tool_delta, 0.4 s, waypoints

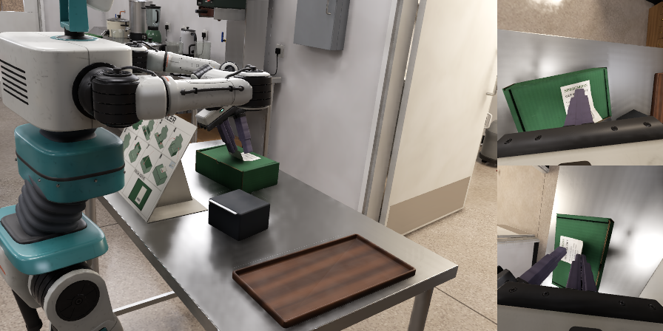R -22 455 1397, 34 89 31, -66 46 -59, 0. L 29 472 1445, 30 91 -27, 60 -41 -69, 0. Base. Camera 573, 2 34 94, 100 -7 0

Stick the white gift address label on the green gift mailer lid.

R501501502499500500499 L500500514500500500500 B500500500
